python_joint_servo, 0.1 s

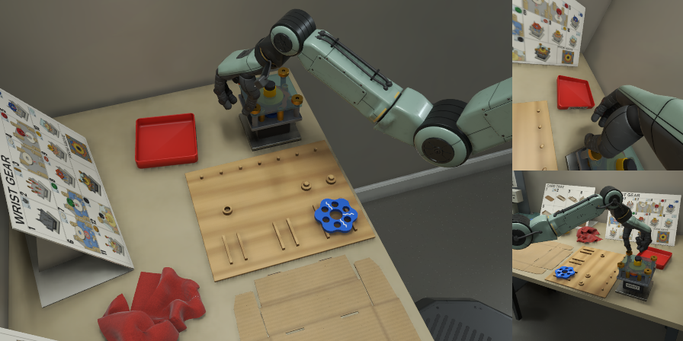R joints 2 30 82 1 -75 -1, 767 -2 962, 0 0 -100, 100 -2 0, 28, tips 26 34 148, 31 81 150, 8 82 150, -13 48 80. Torso joints 720. Base. Camera 263 715 1786, 34 -53 -77, -85 -52 -2
arm.servo_j([0.035, 0.518, 1.435, 0.011, -1.312, -0.015])
arm.gripper.move(0.028)
arm.move_thumb(0.026, 0.034, 0.148)
arm.move_index(0.031, 0.081, 0.150)
arm.move_middle(0.008, 0.082, 0.150)
arm.move_ring(-0.013, 0.048, 0.080)
torso.move(0.720)
base.move(0.000, 0.000, 0.000)

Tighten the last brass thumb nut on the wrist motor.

arm.servo_j([0.054, 0.537, 1.404, 0.022, -1.296, -0.034])
arm.gripper.move(0.025)
arm.move_thumb(0.020, 0.037, 0.148)
arm.move_index(0.030, 0.080, 0.150)
arm.move_middle(0.008, 0.081, 0.149)
arm.move_ring(-0.013, 0.049, 0.079)
